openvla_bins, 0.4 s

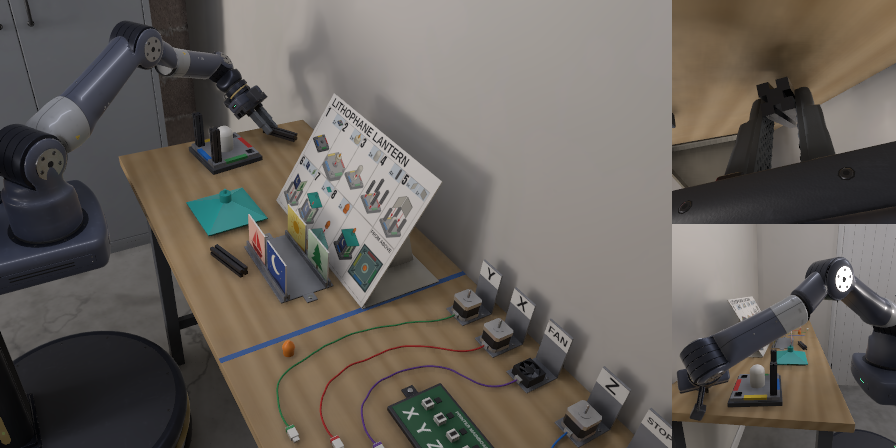R -190 -278 1730, 65 75 13, 45 -52 73, 19. Base. Camera 850, 5 -80 -59

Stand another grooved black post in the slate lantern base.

117 108 105 183 164 145 20 128 128 128
